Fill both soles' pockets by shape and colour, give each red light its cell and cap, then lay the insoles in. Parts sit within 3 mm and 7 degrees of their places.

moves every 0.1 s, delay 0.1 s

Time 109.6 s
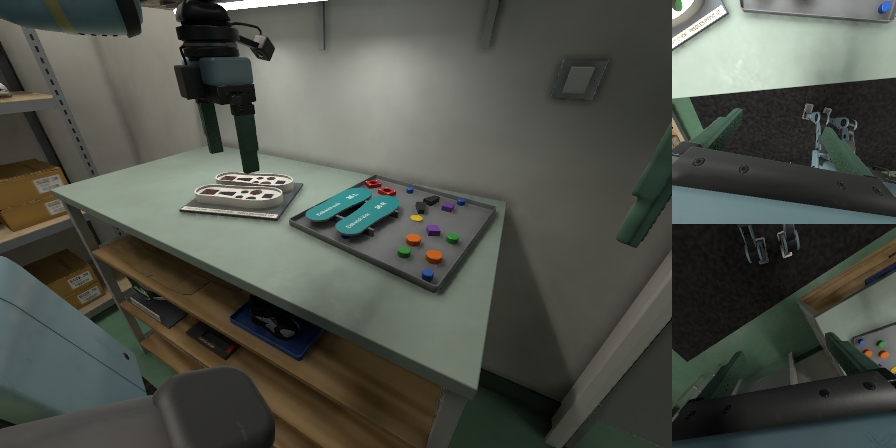C530 R551525271501600500434500575110e580497204 L459535349501600500566500425110e399493302 E549530

hold
R500497500e503505505 L500497500e497504505
R499490499e506509511 L499490499e494506512
R499481500500500499500e506507515 L499481500e493502514
R500475500e501496512 L499475500e496495513
R500474500e497485505 L500474500e498490510
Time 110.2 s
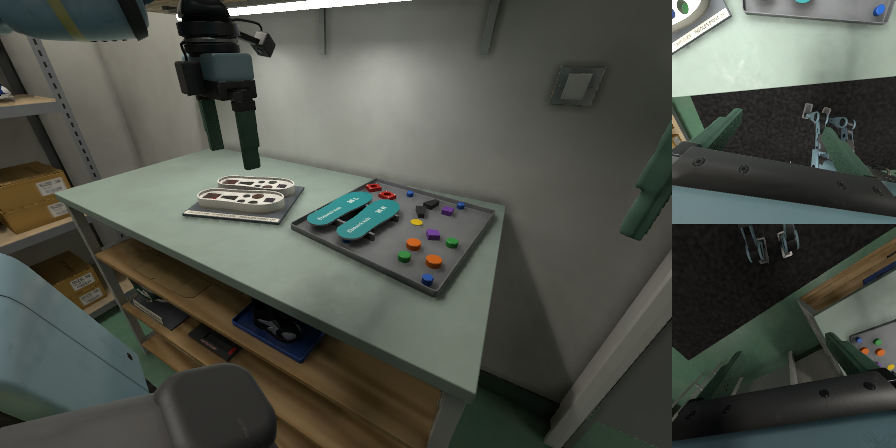C530 R552524272501600501434500575110e583504209 L460534350501600500566500425110e398500308 E549530

R500477500e496480500 L501477500e499488508
R500482500e498481498 L501482500e498488507
R501492501500500501500e501488498 L501492501e498494507
R502499501 Le499500505
hold
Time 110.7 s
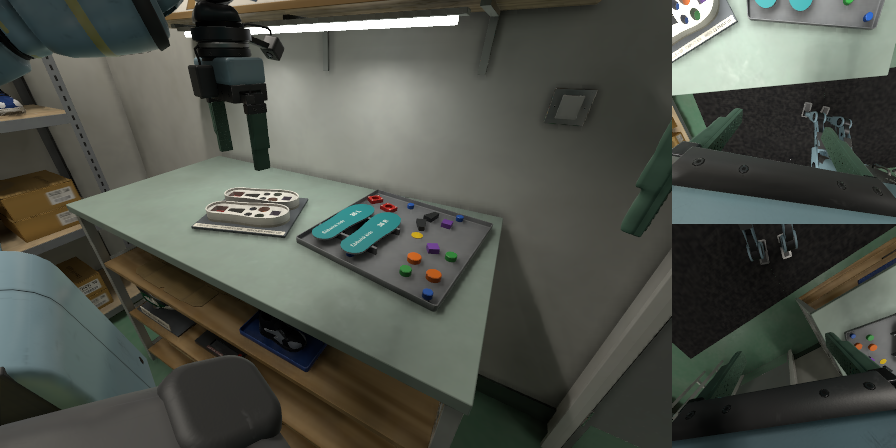C530 R555526274501600501434500575110e584506211 L463536352501600500566499425110e399505314 E549530

R500500500
hold
hold
B501501502
B503502508
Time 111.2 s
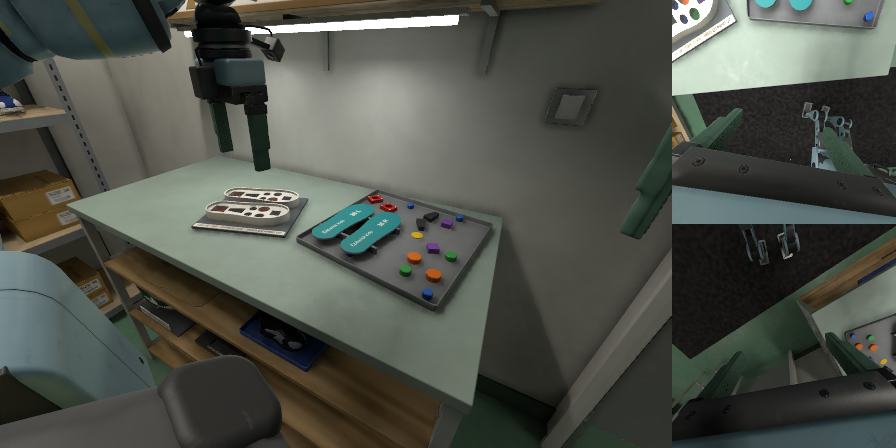C530 R555526274501600501434500575110e584506211 L463536352501600500566500425110e399505314 E549530

L500500501 B506504516
B510507524
B514510532
B516512540
B519514547
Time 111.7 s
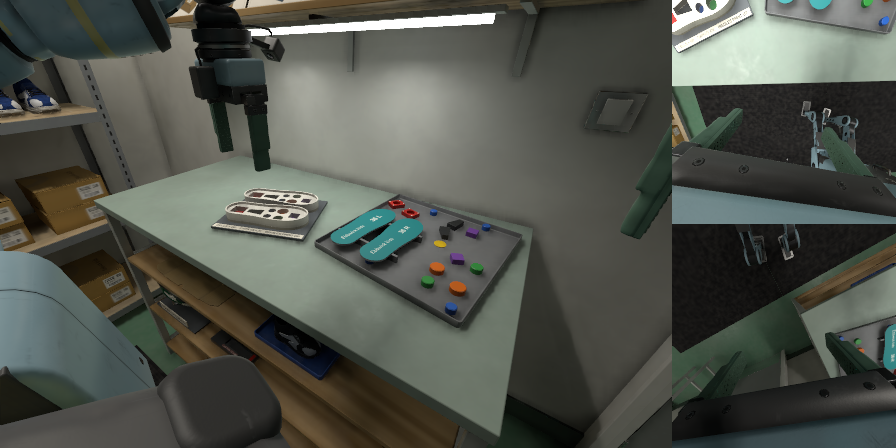C530 R555526274501600501434500575110e584506211 L463536352501600500566500425110e399505314 E549530

B521516554
B524518560
B526520565
B528521570
B529523574
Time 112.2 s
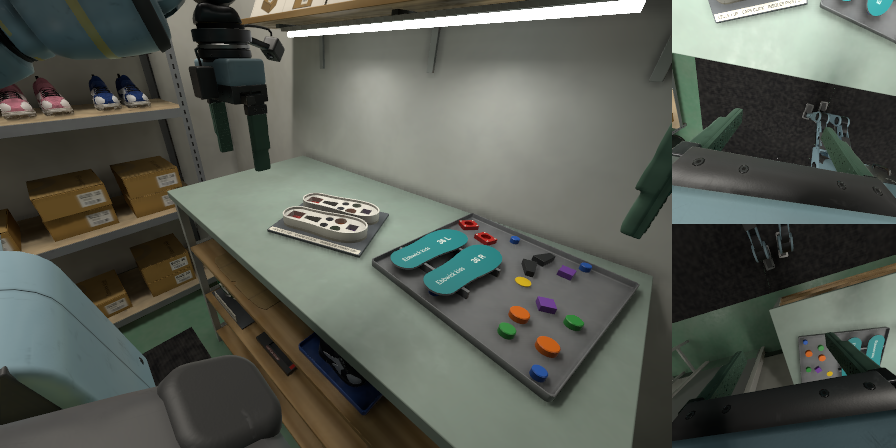C530 R555526274501600501434500575110e584506211 L463536352501600500566499425110e399505314 E549530

B530524577
B531525580
B532526583
B533526584
B533526584
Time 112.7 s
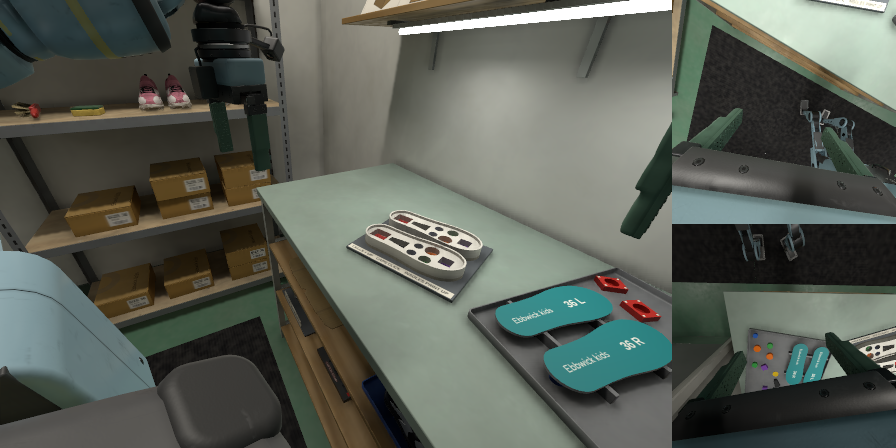C530 R555526274501600501434500575110e584506211 L463536352501600500566499425110e399505314 E549530

B532526583
B532526582
B531525580
B530524578
B529523574
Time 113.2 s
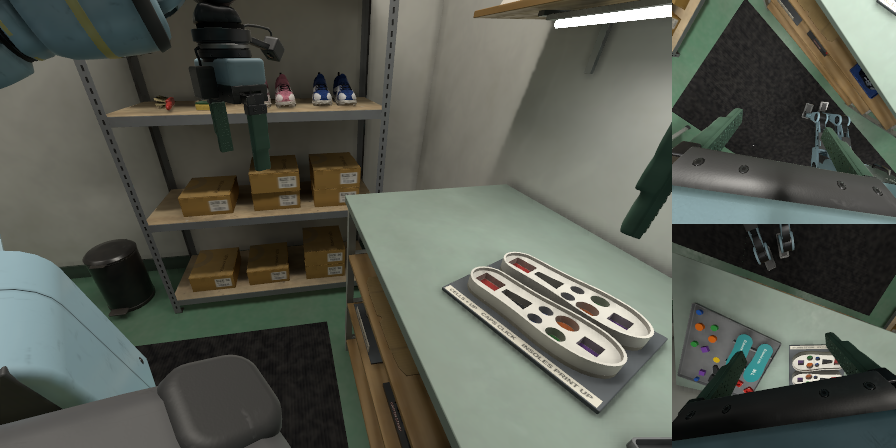C530 R555526274501600500434500575110e584506211 L463536352501600500566499425110e399505313 E549530

B527521570
B525519564
B523518559
B521516553
B519514546
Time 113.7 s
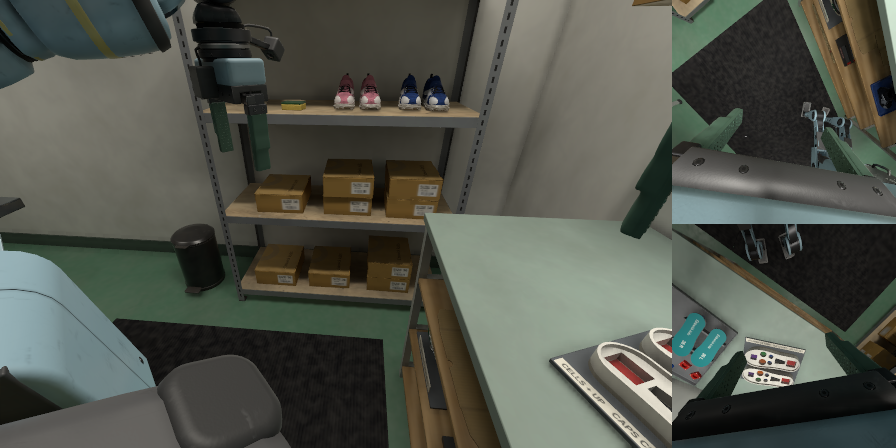C530 R555526274501600501434500575110e584506211 L463536352501600500566499425110e399505313 E549530

B516511539
B513509532
B510507524
B506505515
B503502507
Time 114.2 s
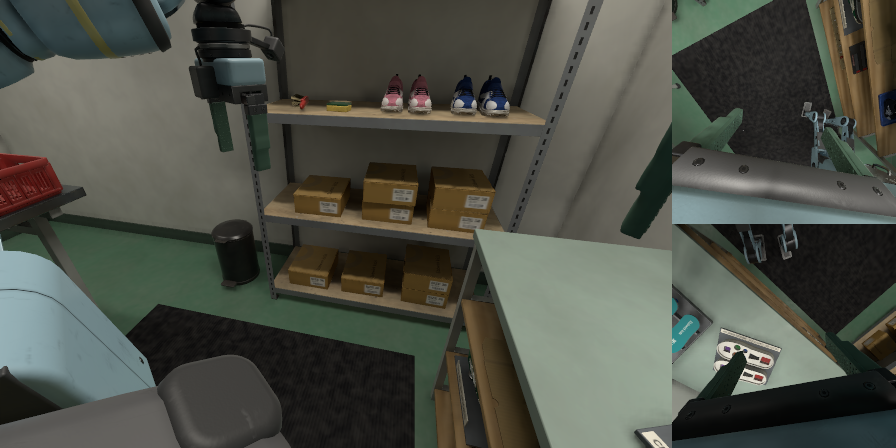C530 R555526274501600500434500575110e584506211 L463536352501600500566499425110e399505313 E549530

hold
hold
hold
hold
hold
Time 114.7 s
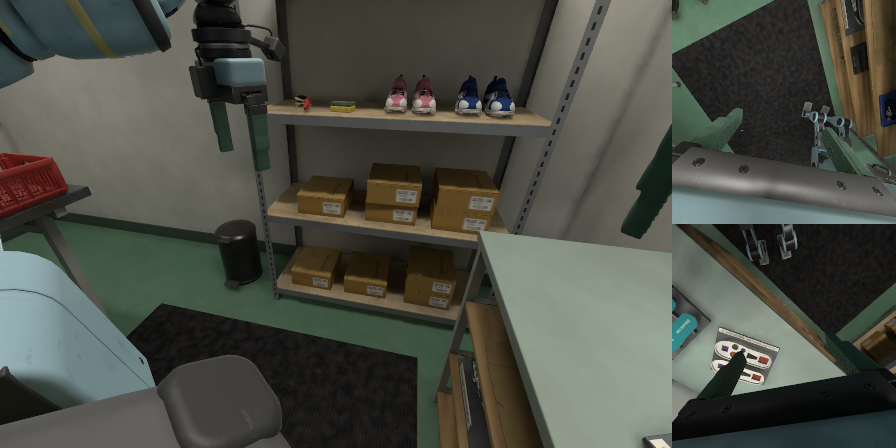C530 R555526274501600501434500575110e584506211 L463536352501600500566500425110e399505314 E549530

E491501
E471504
E442509
E411513
E382518
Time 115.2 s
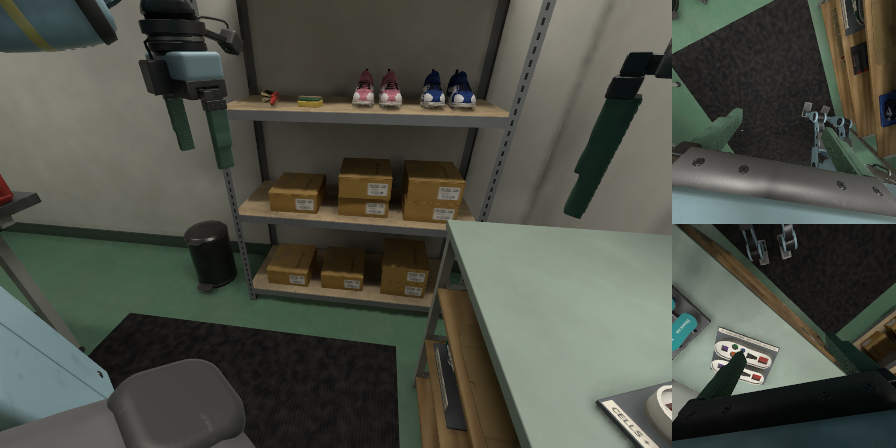C532 R544525284501600501420500560110e585505228 L438535342501600500579500439110e384504293 E538532

E360521
E344523
E337524
E339524
E350522
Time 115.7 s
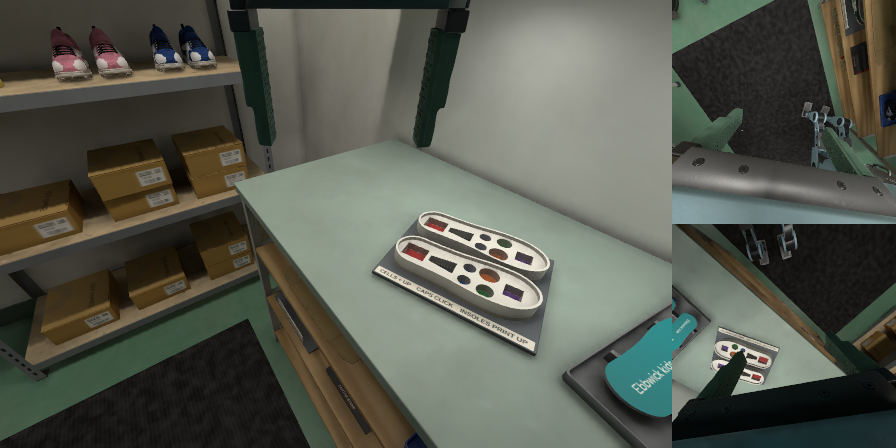C539 R485521299500600501401500484110e554502290 L370532263500600501599500516110e368501189 E491539

E368519
E394516
E425511
hold
hold
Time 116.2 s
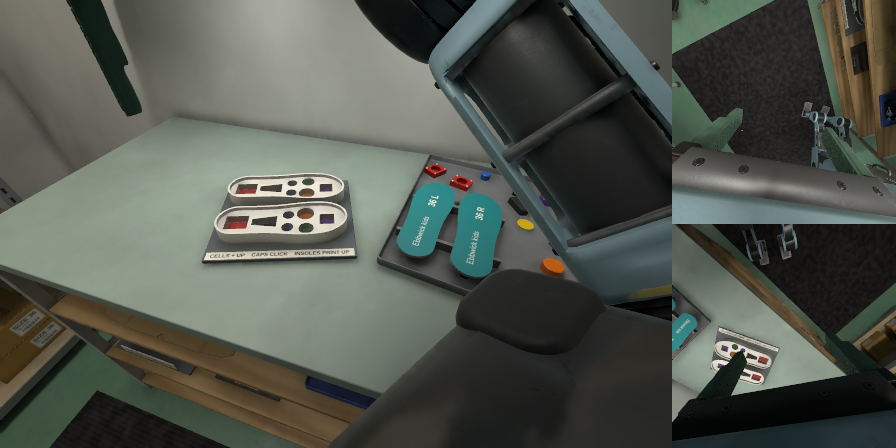C544 R447519282499600501424500435110e511500310 L368530191500600501576500565110e405499128 E460544

hold
hold
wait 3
R504502502500500500460
R510505505499501499460e512498508
R519510511499502499460e524494513
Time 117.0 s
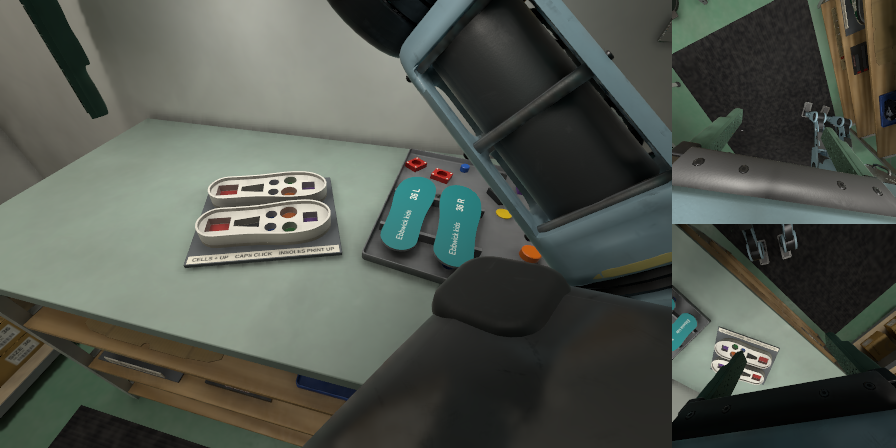C544 R447520282499600501425500433103e511500312 L369530189500600501575499566110e407499126 E459544

R527515516500503500460e535494518
R535520520500504500463e541502524
R540522522500505500500e543510527
R543524523499505500500e544515527
R544525523499505499500
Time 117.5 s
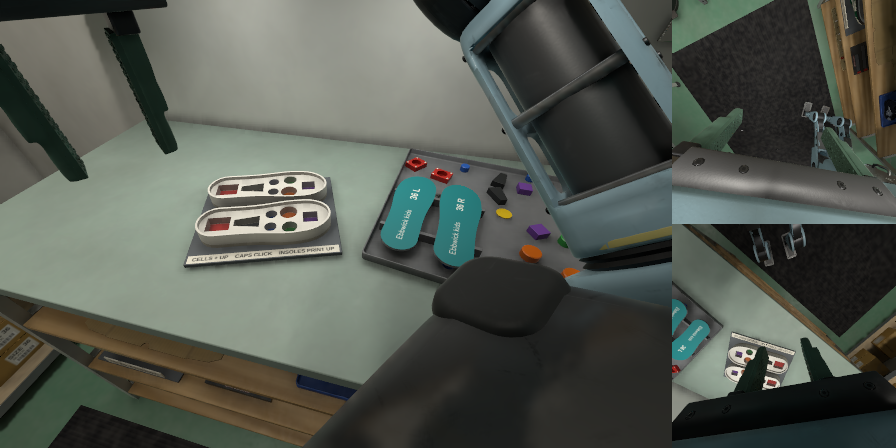C544 R464529291500600500421500439044e533502325 L369529189500600501575499566110e407499126 E459544

R544525523500505499500
R544524523500505500500
R544524522500505500500e550521513
R544524522500505499500e550520508
R544524521500504499500e550522505
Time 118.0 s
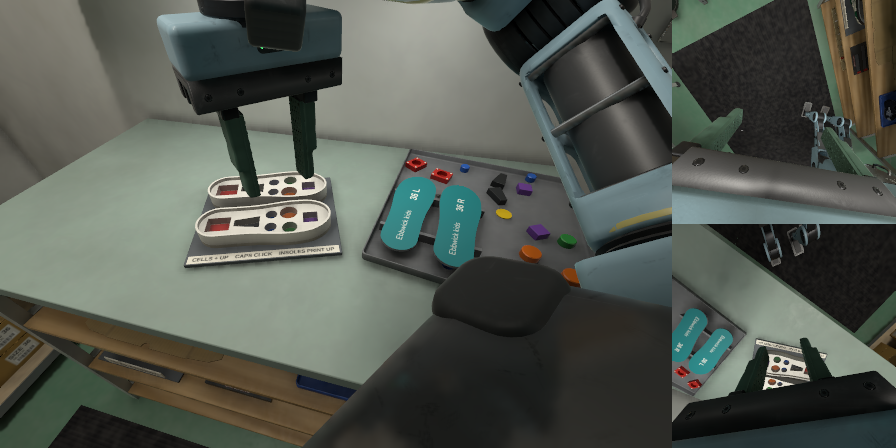C544 R488543304499600500416500446044e559514333 L369530189500600501575499566110e407499126 E459544

R544524520500504500500e550524501
R545524520500505500500e551524496
R545525520500505499500
R545524519500505499500
R546524518500505500500
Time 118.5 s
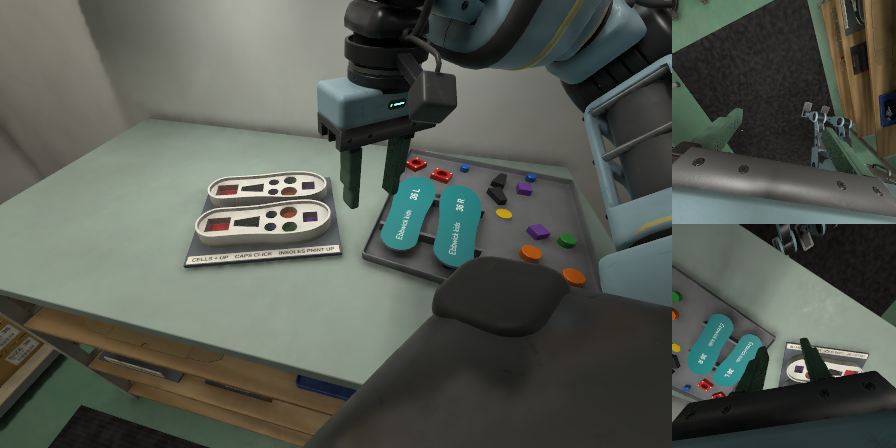C544 R512556315500600500411500454044e586528331 L369530189500600501575499566110e407499126 E459544

R546524517500505500500
R546524517500505500500
R546524516500505499500
R546524515500505499500
R547524514500505500500
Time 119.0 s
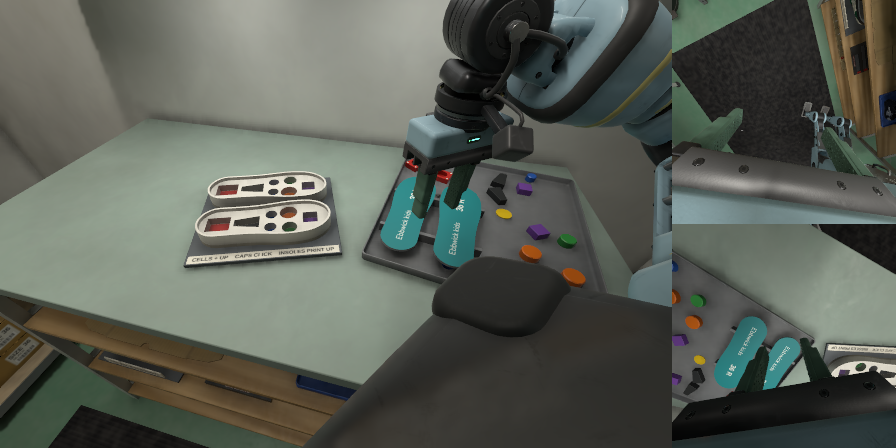C544 R537569325500600500407500463044e612541316 L369530189500600501575499566110e407499126 E459544

R547524513500505500500
R548524512501505500500e531516456
R547524510501504500500e527516456 Le499501501
R548524508500504500500e524508456
R548524507500505500500e521498454
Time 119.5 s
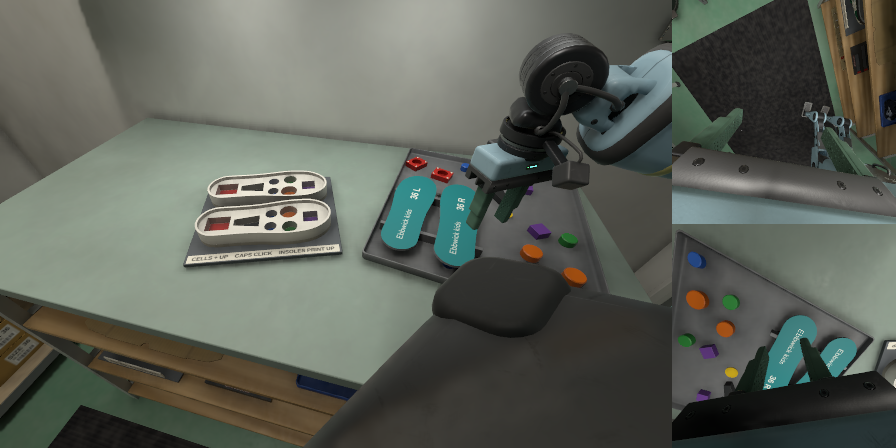C544 R563582331500600500404500470044e629548292 L369529189500600501575499566110e407499126 E459544

R547523505500505499500
R542520503501504499500
R535517502501504500500
R528514500500503500500
R518510500
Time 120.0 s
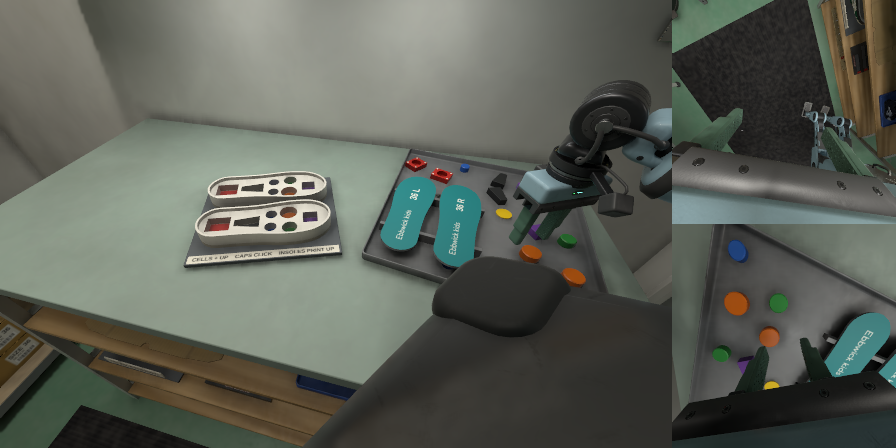C544 R585593333500600500402500478044e635548274 L369530189500600501575499566110e407499126 E459544

R510506500500501500500
R505503500
hold
hold
hold
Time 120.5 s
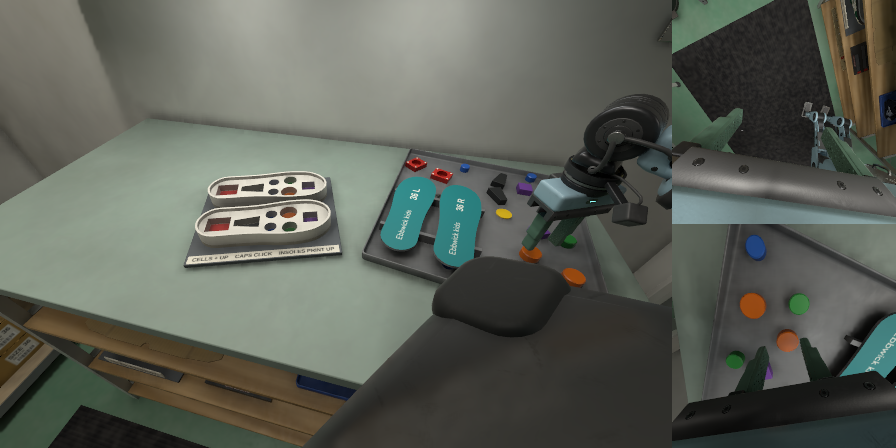C544 R589596333500600500402500479044e636548272 L369529189500600501575500566110e407499126 E459544

hold
R498506500e499504502
R497512500
R498514500
R500513500
R500510500
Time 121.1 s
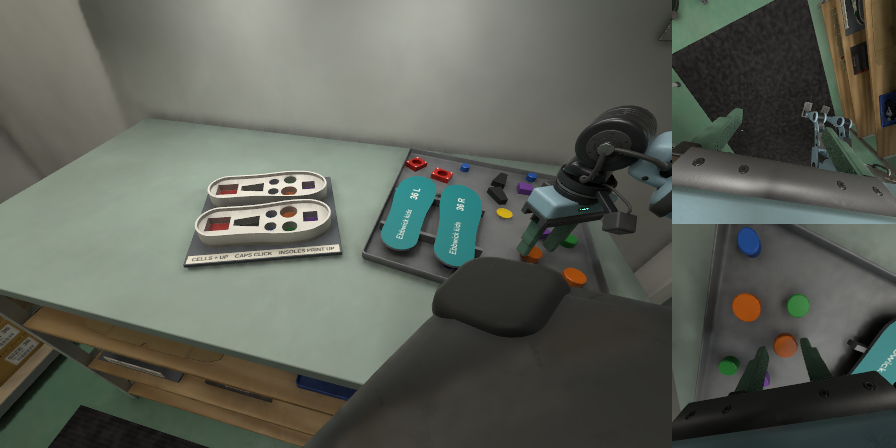C544 R589601333500600500402500479044e636549272 L369529189500600501575500566110e407499126 E459544

R500506500
hold
hold
R500500500500500500483
hold
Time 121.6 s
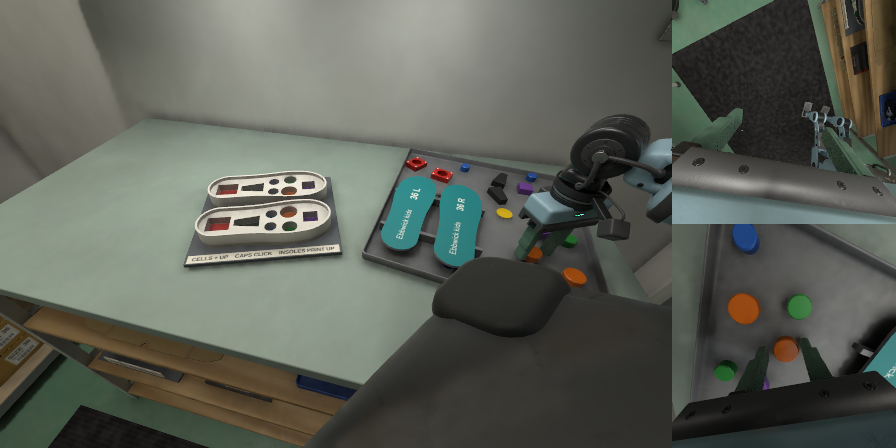C544 R589602333500600500402500479036e636549272 L369529189500600501575500566110e407499126 E459544

hold
hold
R500499500
R500494500500500500495
R499487500
R497479500e499501504
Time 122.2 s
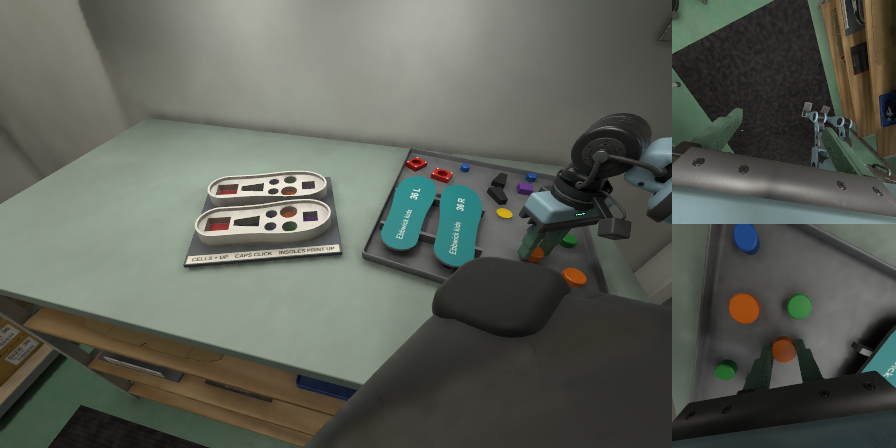C544 R589601333500600500402500479031e636548272 L369529189500600501575500566110e407499126 E459544

R493473501e499501507
R484473504e496499518
R474477506500501499500e494489526
R461486508e489484537
R452495508500501500500
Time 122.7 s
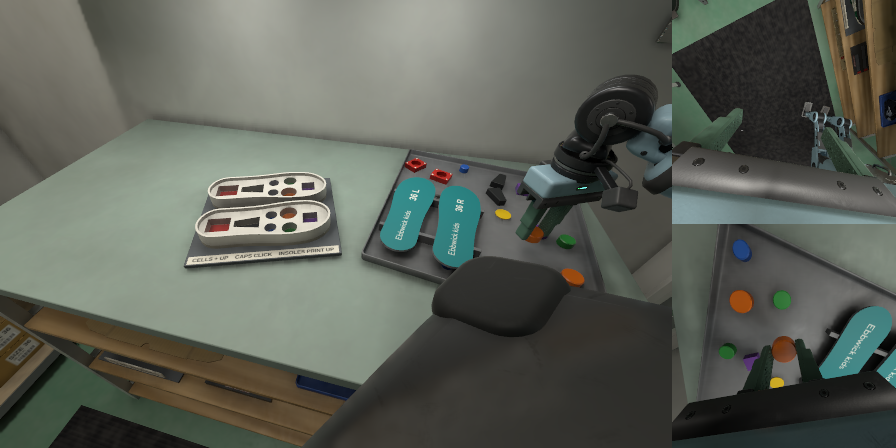C544 R580588335501600500402501480031e633545283 L369530189500600501575500566110e407499126 E459544

R448499510500501500500
R447501510
R445500511500501501500
R445500511500502501500
R446500511500502500500
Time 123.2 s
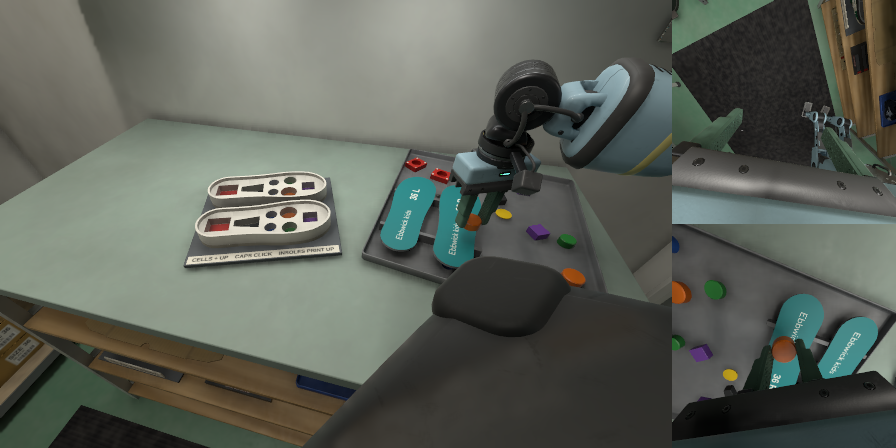C544 R551588340500600500402500482031e618543309 L369530189500600501575500566110e407499126 E459544

R447500511
R446500511500501500500
R446500510e454497534 Le500500500
R446500510501501500500e453495530
R446499511501502500500e451495526
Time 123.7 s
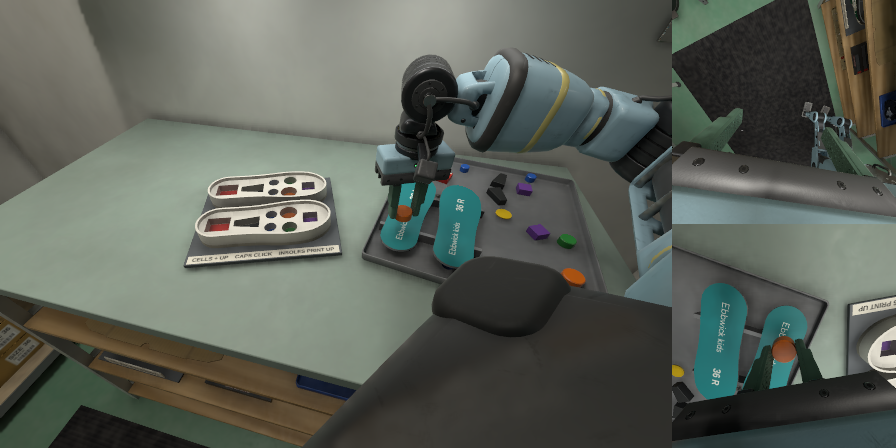C544 R522588345501600499401501484031e594542329 L369530189500600501575500566110e407499126 E459544

R446500511
R446500511501501501500
R446501511501501501500
R447500510
R452500509500501500500
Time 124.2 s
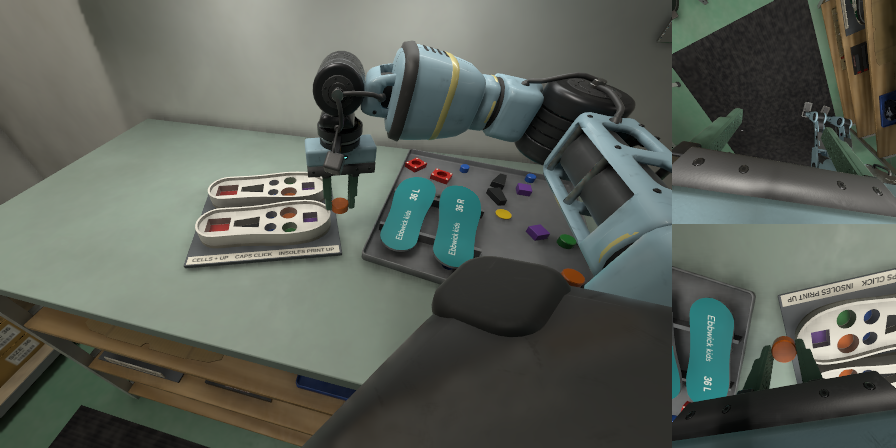C544 R492588351500600500401500487031e566542339 L369530189500600501575500566110e407499126 E459544

R458500509e459495503
R467500507501501501500
R476500505501501501500
R486501503
R494503502
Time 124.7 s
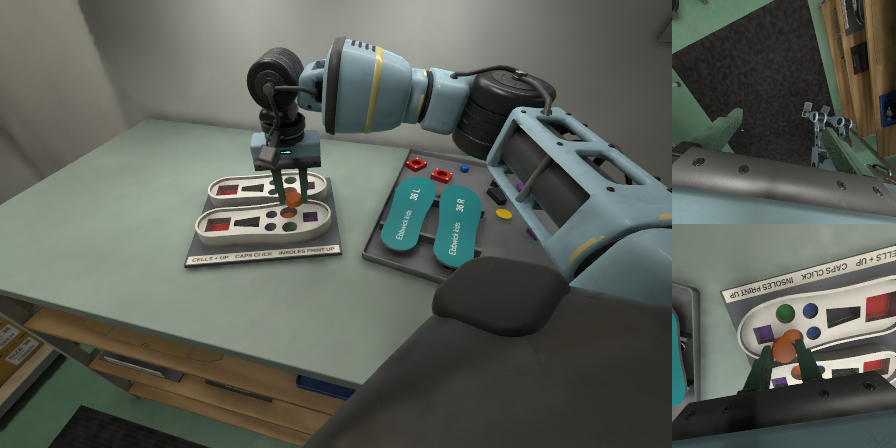C544 R474588354500600500401500489031e549540339 L369530189500600501575500566110e407499126 E459544

R498506501
R500508500
R500506499
hold
hold
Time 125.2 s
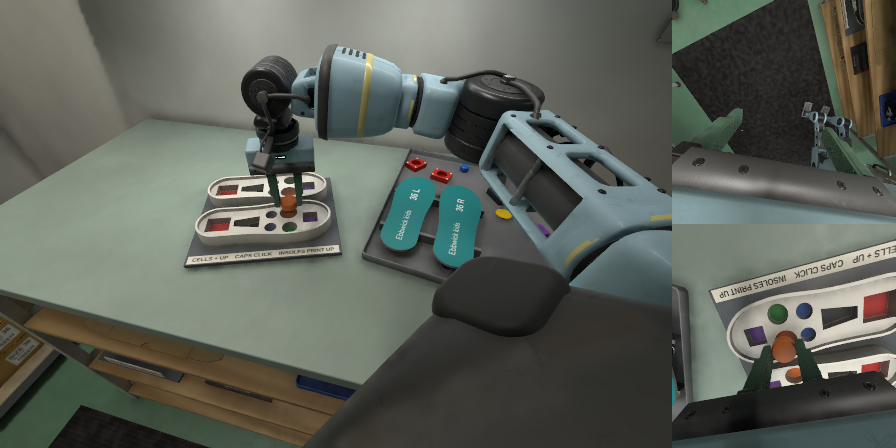C544 R473591354500600500401500489031e549541339 L369530189500600501575500566110e407499126 E459544

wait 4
R500501501
R499503501
R499505500
R499505500
R499505500
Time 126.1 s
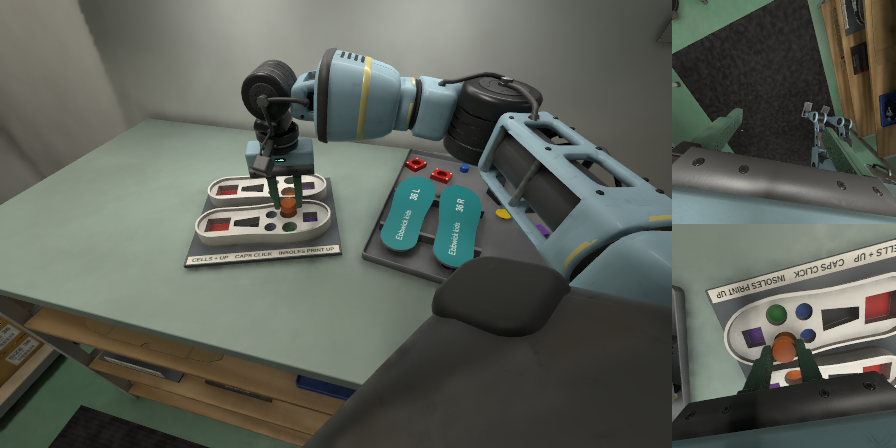C544 R473593355500600500401500489031e549542339 L369530189500600501575500566110e407499126 E459544

R499504500
R499505500
R499505500
R500505500
R500505500
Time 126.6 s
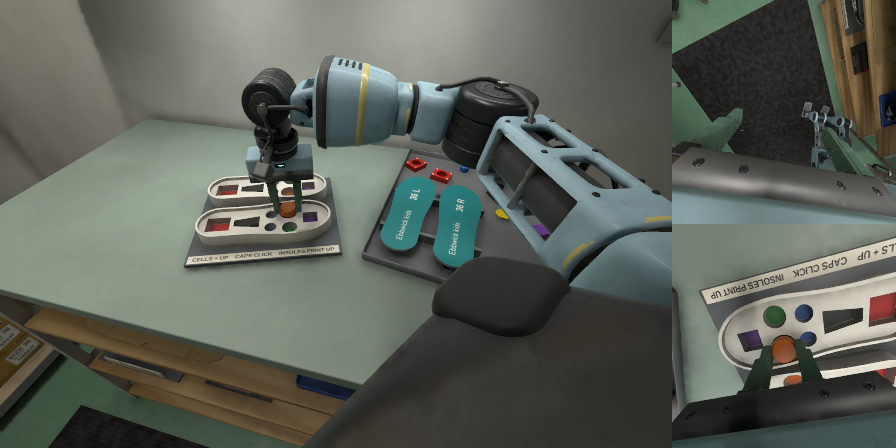C544 R472595355500600500401500489031e548543339 L369530189500600501575500566110e407499126 E459544

R500506500
R500506500
R500505500
R500500500500500500500
hold
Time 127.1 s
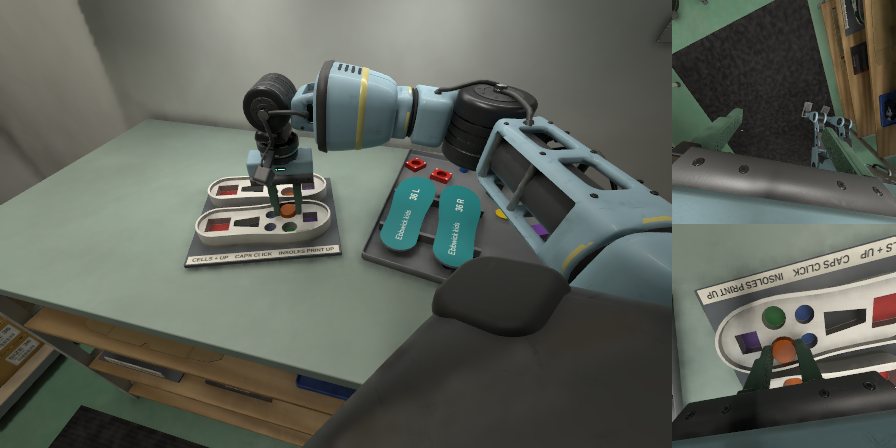C544 R472596355500600501401500489031e548544339 L369530189500600501575500566110e407499126 E459544

hold
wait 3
R500500500500500500510
R501500500500500499506
hold
hold
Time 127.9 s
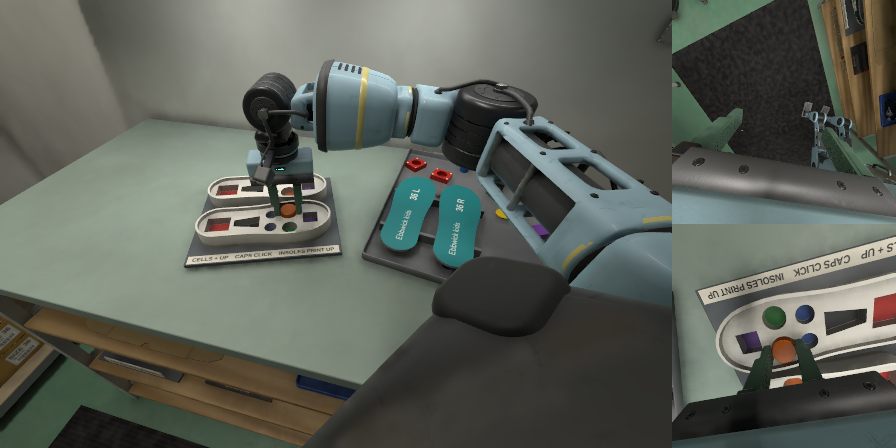C544 R472596355501600500401501489032e548544339 L369530189500600501575500566110e407499126 E459544

hold
hold
hold
R500497500
R500492500
R503487500500501501500
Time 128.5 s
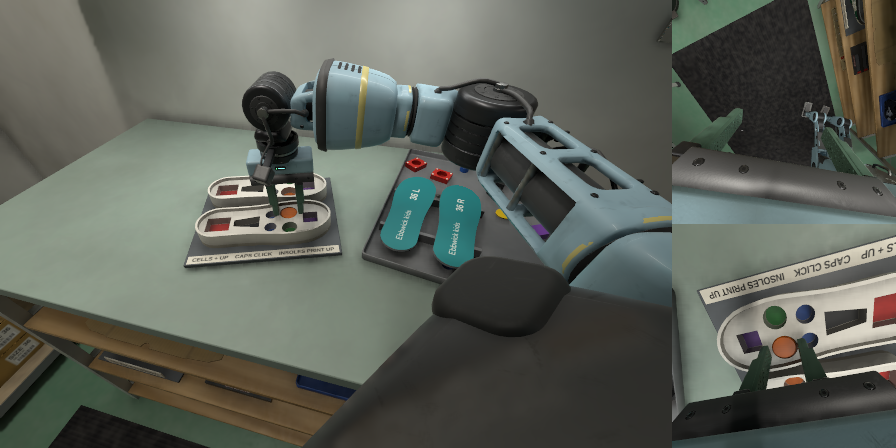C544 R472595355501600500401501489037e548543339 L369530189500600501575500566110e407499126 E459544

R508485499500503500500
R518488499500506500500
R529494499500509500500
R541499498500513500500
R549500497499516500500
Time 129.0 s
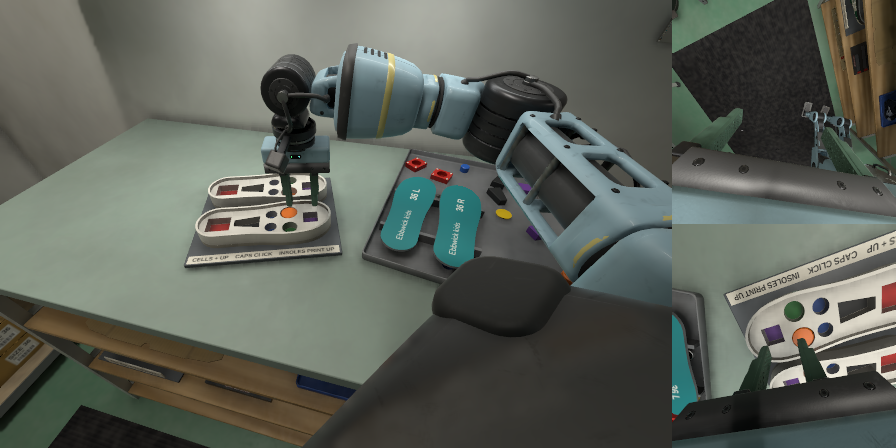C544 R485590354500600501400500502037e561542339 L369530189500600501575499566110e407499126 E459544

R554500496499517500500
R555500496500517499500
R555500497500517499500
R555500497499518500500
R555500496499518500500
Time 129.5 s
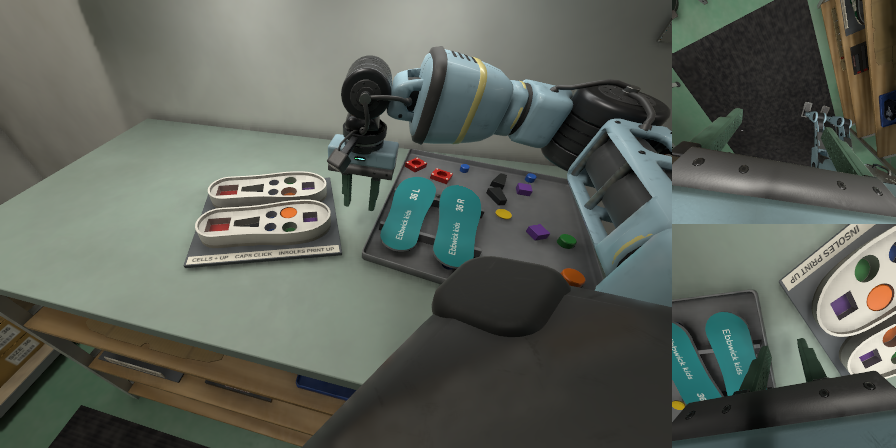C544 R514590353500600500406500534037e589543332 L369530189500600501575499566110e407499126 E459544

R554500496500517500500
R554500497500517499500
R554500497500517499500
R554500497500517500500
R555500497500518500500
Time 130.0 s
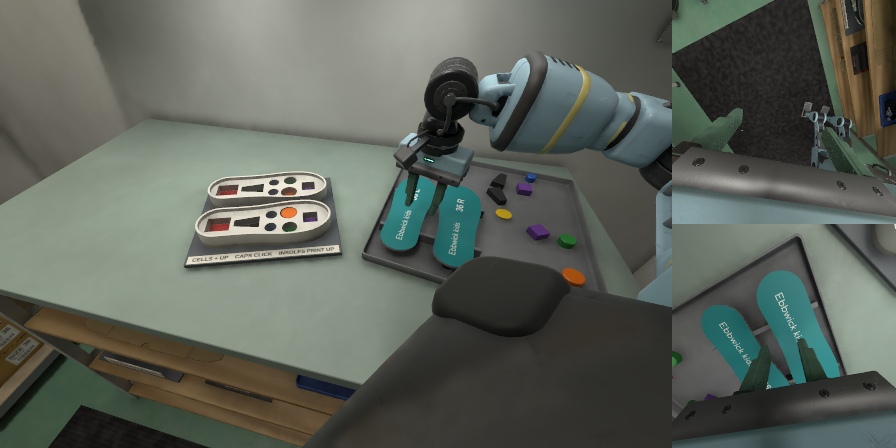C544 R543590351500600501422499562037e612543316 L369530189500600501575499566110e407499126 E459544

R555500497499518500500e533502463
R554500497499517500500e529504463
R554500497500517499500e526504462
R554500497500517499500e523502462
R554500497500517500500e518502465
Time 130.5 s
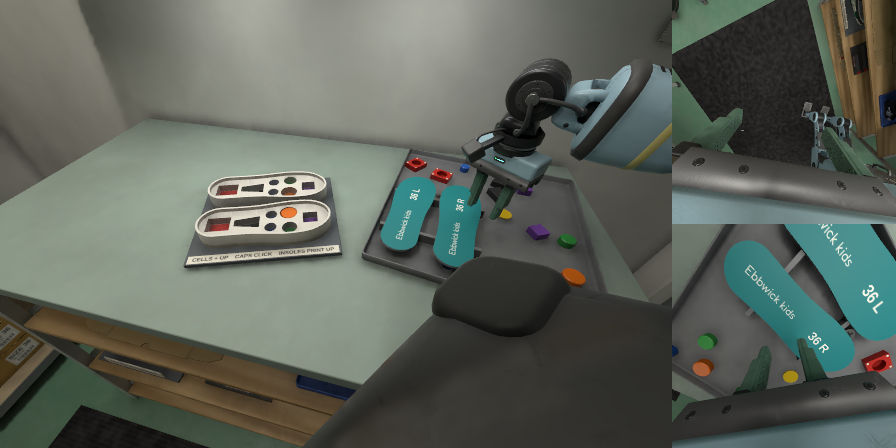C544 R573590350500600500446500584037e628544295 L369530189500600501575499566110e407499126 E459544

R553499497500517500500e516501465
R548500497500516499500e512502471
R540501497500513499500
R530504499500510500500
R522511499500507500500
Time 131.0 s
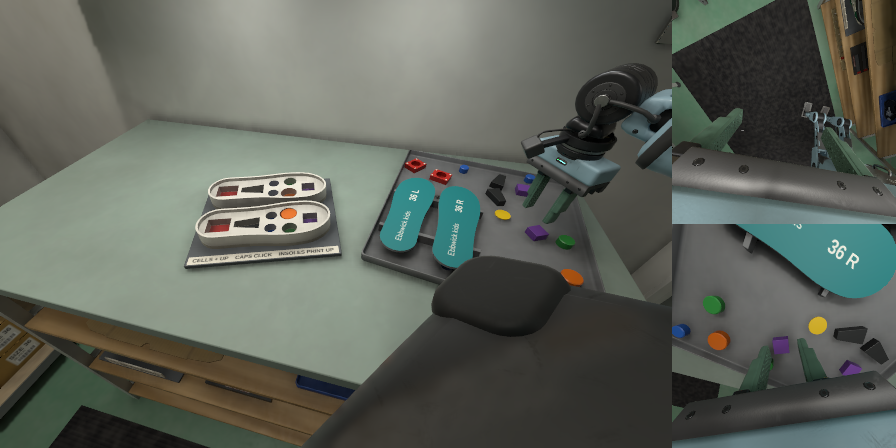C544 R596591349500600500470500595037e634546281 L368530189500600501575500566110e407499126 E459544

R514514499500504499500
R507514500
R501509500
R499504500
hold
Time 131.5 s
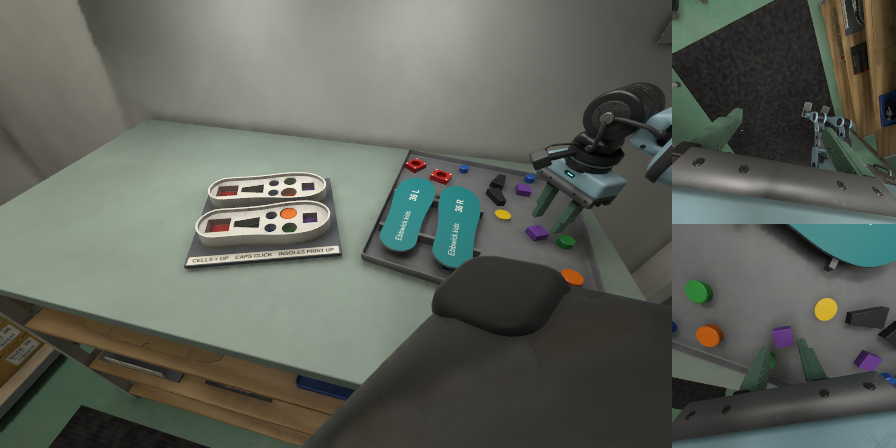C544 R600597348501600500473500596037e634545279 L368530189500600501575500566110e407499126 E459544

R500500500
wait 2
R498504498500503500500
R496509496500505501500
R497512497500504500500
R499512499500502500500e500505499
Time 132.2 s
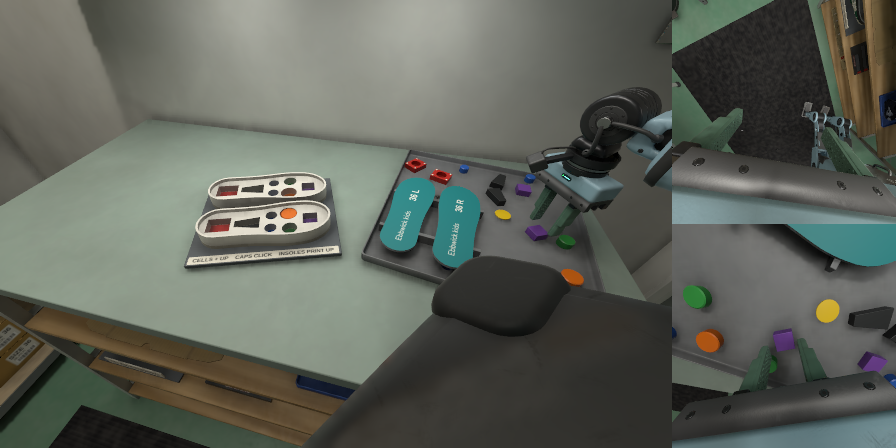C544 R599599347500600500478500597037e634545278 L368530189500600501575500566110e407499126 E459544

R500509500e500505499
R500505500e500500500
R500502500e500500500
R500501500500500500484
hold
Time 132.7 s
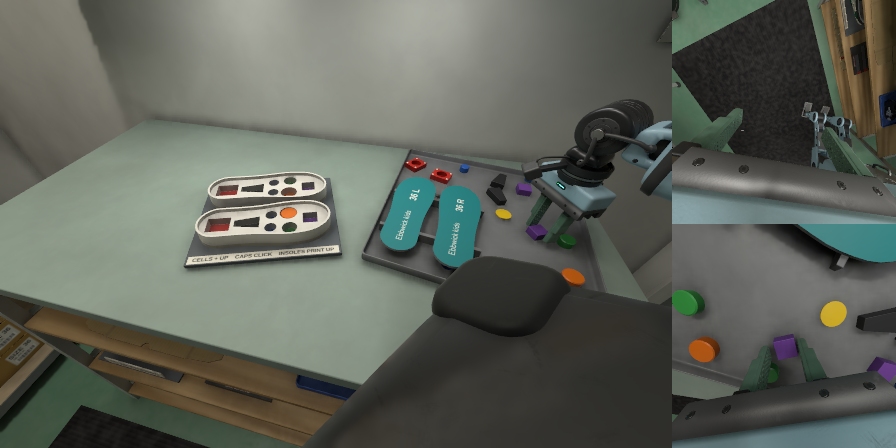C544 R599602347500600500479500598037e635546278 L369530189500600501575500566110e407499126 E459544

hold
hold
R500499500
R500494500500500500494
R499487500
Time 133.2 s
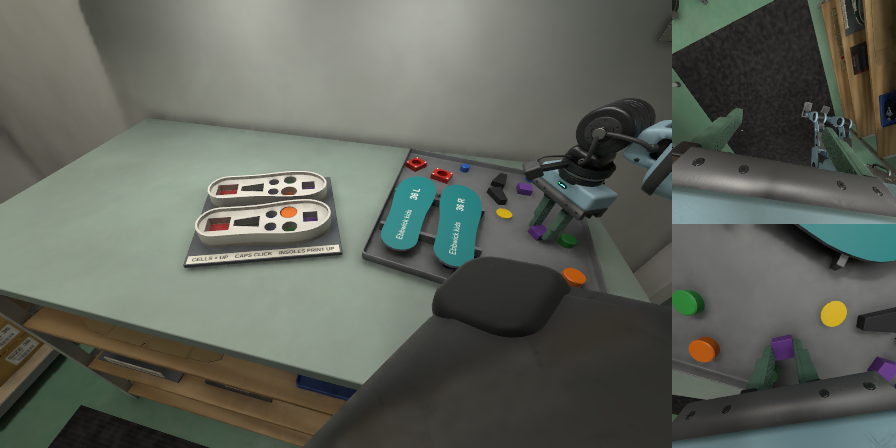C544 R599601347500600500479500598026e635546278 L369529189500600501575500566110e407499126 E459544

R497479500500501500500
R493474500500503500500
R484475501500507500500
R473479502499511499500e495501518
R461487502499516499500
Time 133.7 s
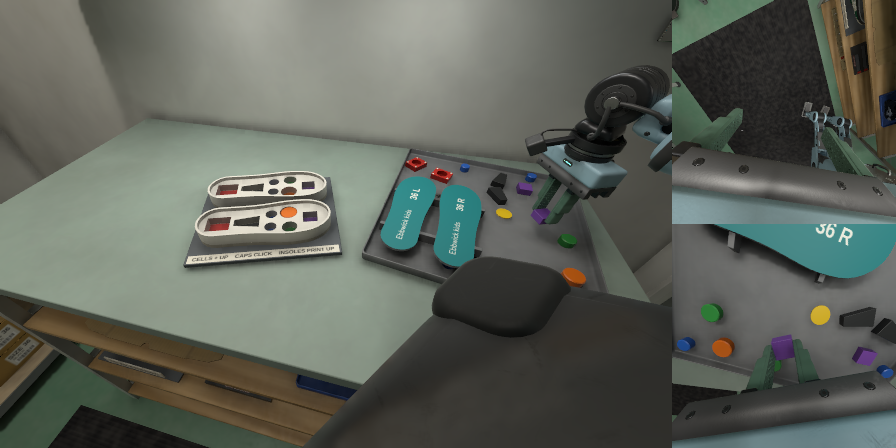C544 R592589347500600500489500599026e633545282 L369530189500600501575500566110e407499126 E459544

R452495503500520500500
R447500502500522500500
R445499502500523500500
R445500503500523500500
R445500503500524500500
